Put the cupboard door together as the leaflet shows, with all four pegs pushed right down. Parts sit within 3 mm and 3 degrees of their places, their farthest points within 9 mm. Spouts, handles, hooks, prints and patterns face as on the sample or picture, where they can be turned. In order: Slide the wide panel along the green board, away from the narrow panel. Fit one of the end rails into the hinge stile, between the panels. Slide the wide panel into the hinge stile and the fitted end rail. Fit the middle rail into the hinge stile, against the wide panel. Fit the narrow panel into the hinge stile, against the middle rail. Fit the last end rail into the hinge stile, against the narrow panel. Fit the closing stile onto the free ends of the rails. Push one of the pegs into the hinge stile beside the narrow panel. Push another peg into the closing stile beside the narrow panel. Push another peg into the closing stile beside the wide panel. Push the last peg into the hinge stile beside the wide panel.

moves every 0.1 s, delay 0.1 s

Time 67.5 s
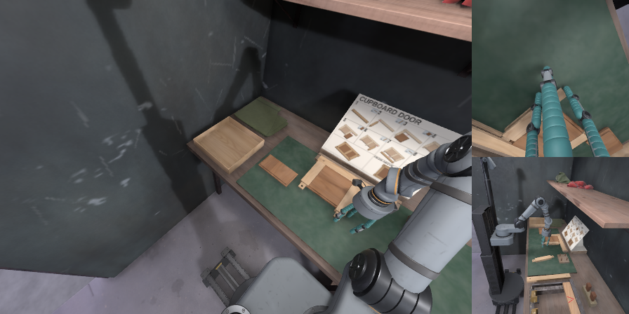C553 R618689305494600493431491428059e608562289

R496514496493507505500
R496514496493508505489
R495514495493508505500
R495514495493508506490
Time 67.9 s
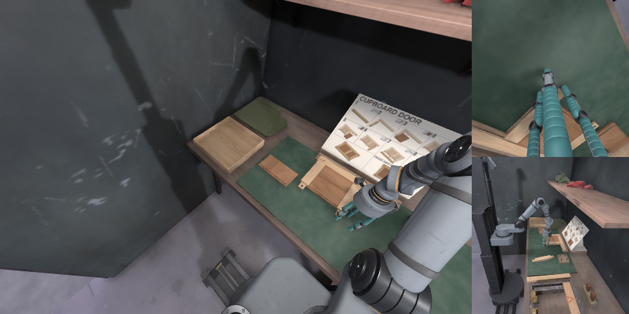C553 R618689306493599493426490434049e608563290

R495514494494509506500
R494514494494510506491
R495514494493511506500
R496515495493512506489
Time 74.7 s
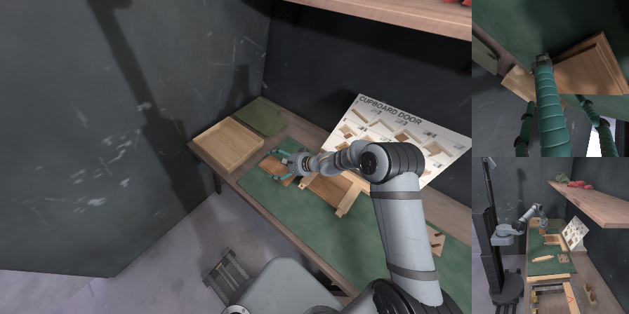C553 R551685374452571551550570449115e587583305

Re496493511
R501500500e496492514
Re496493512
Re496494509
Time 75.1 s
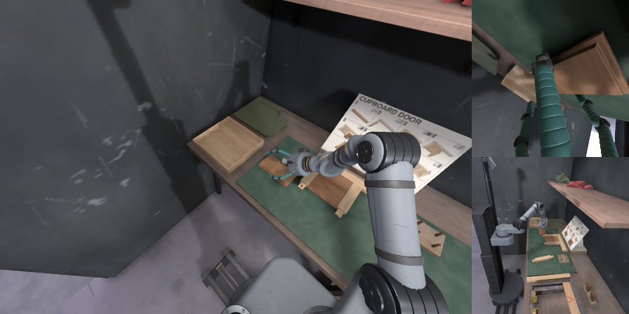C553 R551685374452571551550570449115e585580310

Re495494510
hold
Re496497507
R500500500
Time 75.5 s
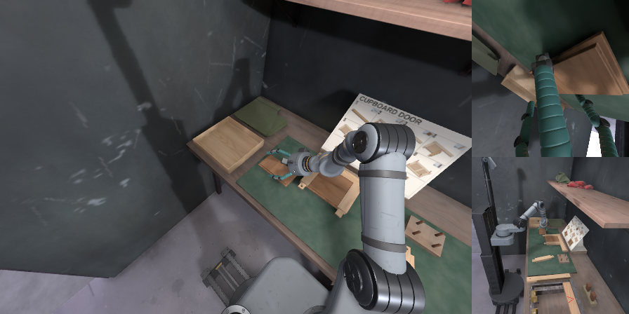C553 R551685374452571551550570449115e584578313

Re495497506
hold
Re494497505
hold
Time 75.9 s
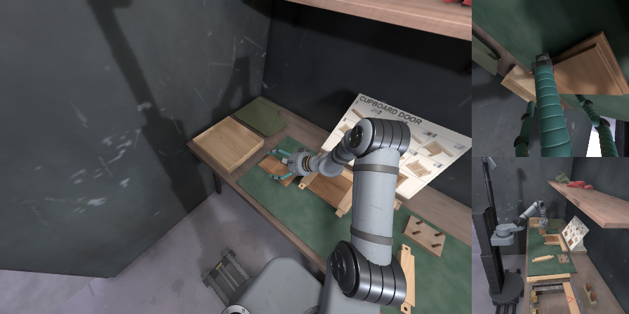C553 R551685374452571550550570449115e582577316

Re493498502
hold
R500500500e492500499
Re494500499
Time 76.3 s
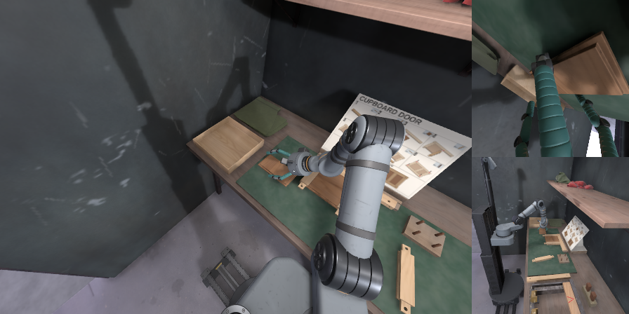C553 R551685374452571550550570449115e580577317

hold
Re493501496
hold
Re491502494
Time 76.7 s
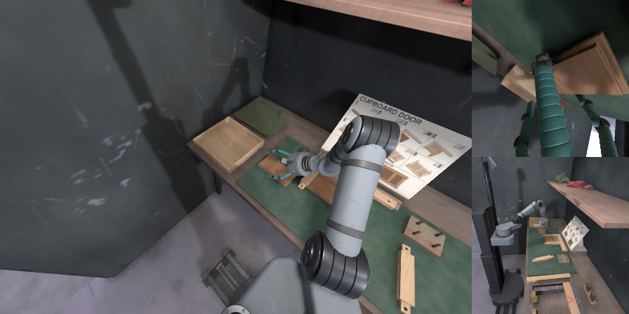C553 R551685374451571550550570449115e577578316

hold
Re492503494
R501498500
R499494500
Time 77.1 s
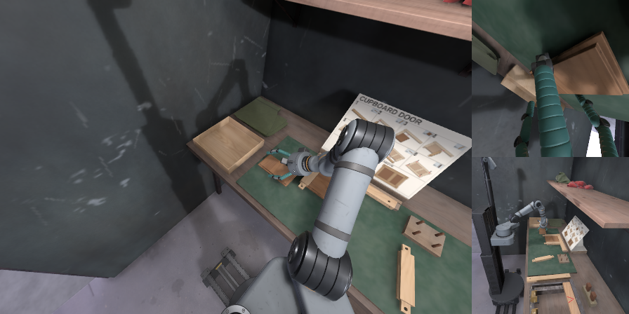C553 R551685374452571550550570449115e574579313

R501487500
R503479499500501500500
R511476494500505500500
R520478488499509500500
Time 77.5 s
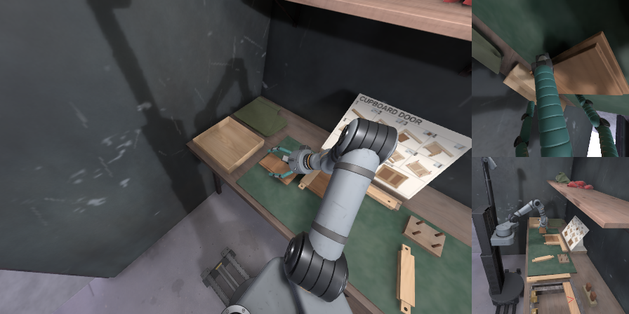C553 R552679373453572551550570448115e573573309

R533483481500514500500
R543490477500519500500
R546494474500521501500
R548495473499521500500
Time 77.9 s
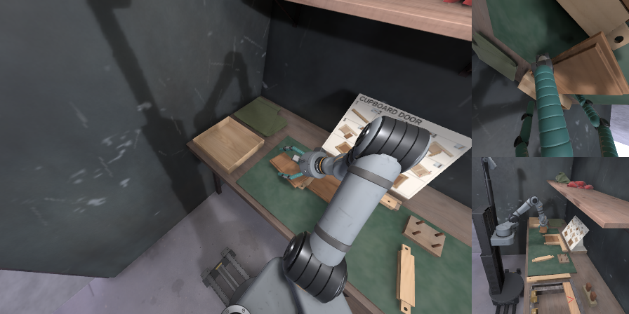C553 R568672365467572561535570438115e577566298

R548496473499521500500
R548497473499521500500
R548499473500521500500
R549500473500521500500
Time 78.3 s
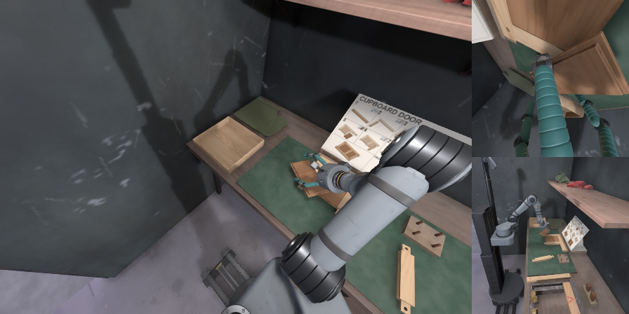C553 R589671352487571569513570430115e582563287

R549500473500521500500
R549501473499522500500
R549503473499522499500
R548505472499522499500
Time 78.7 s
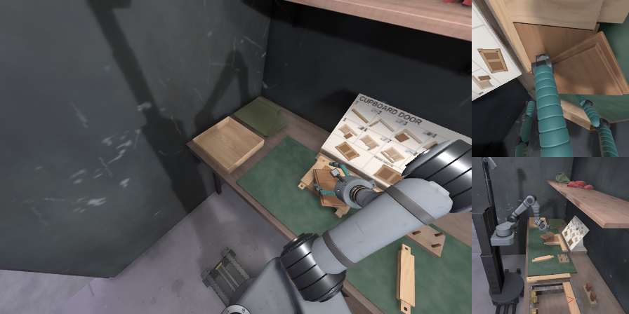C553 R610671340510571569490570430115e587563280

R548506472499521500500
R549506472499521500500
R549507472500521500500
R546507473500521500500
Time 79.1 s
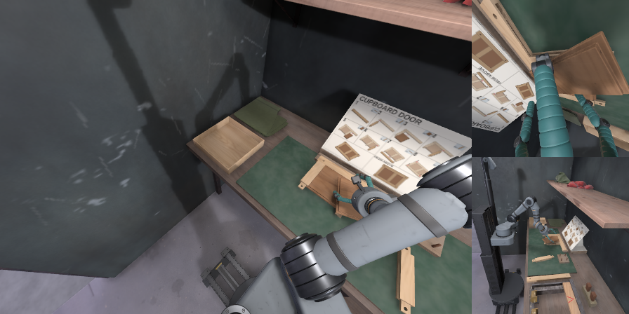C553 R631674328531572563468570436115e592565275

R542507475500519499500
R537507478499517499500
R527505484499512500500
R517503491500508500500
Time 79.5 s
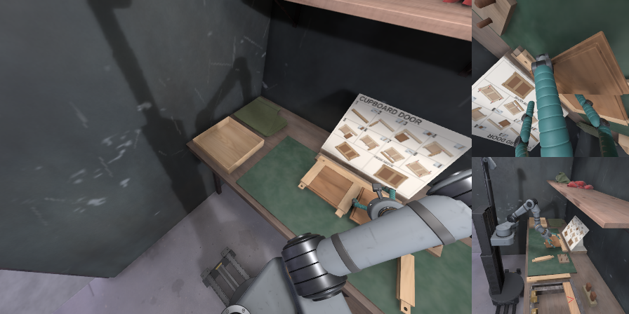C553 R649677317547571552452570447115e597568273

R508502496
hold
R500499500
hold
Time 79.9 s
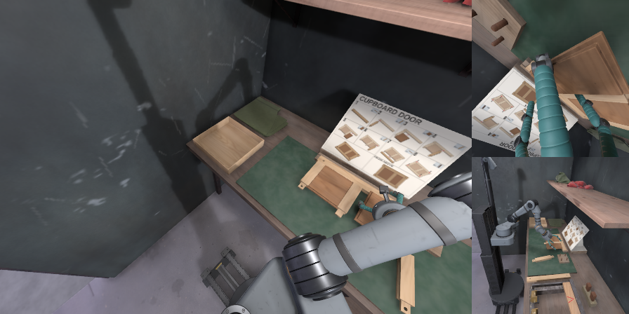C553 R652678315549571550450570449115e597569273

hold
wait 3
R500502499
R499505498
R499508498499501500500
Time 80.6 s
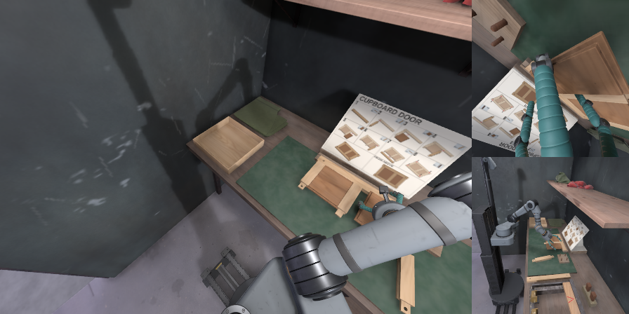C553 R652679315549571550450570449115e598570273

R499511498
R499513499
R500511500
R500507500
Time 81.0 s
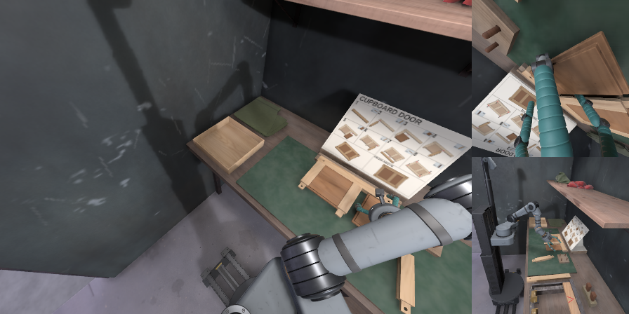C553 R652684315550571549450570449115e600574274

R500504499500500500510
R500501499500500500509
hold
hold
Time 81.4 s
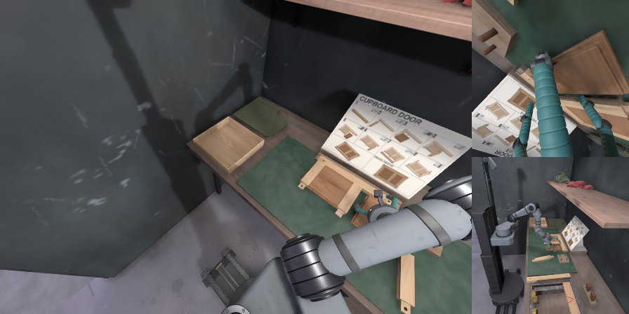C553 R652685314550571549450570449125e600575274

hold
R500499500501499502500
R501497500504498504500
R502494499507497507500
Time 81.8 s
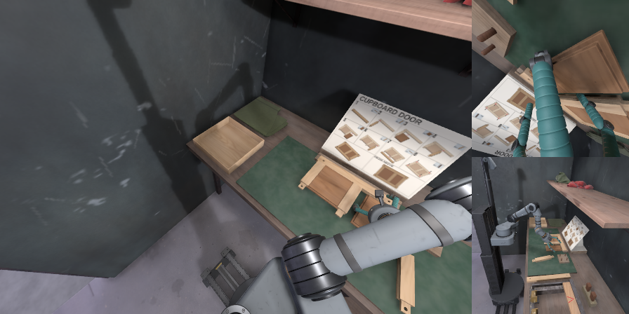C553 R652684314547572551448570450125e602574273

R501492499509496510500
R500492498508492510500
R498493497506488509500
R494496495503484507500
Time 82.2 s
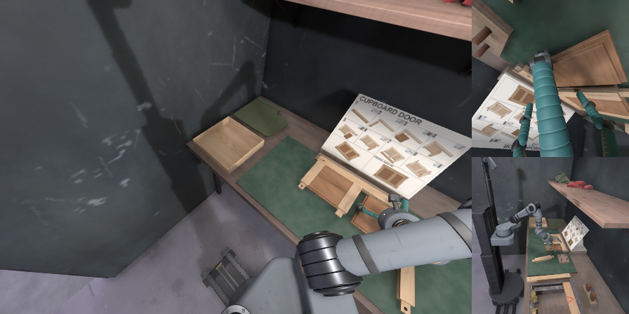C553 R652681314531571563444567452124e612572265

R492498494501481505500
R492499494501479503500
R492500494500478502500
R491500493499477502500
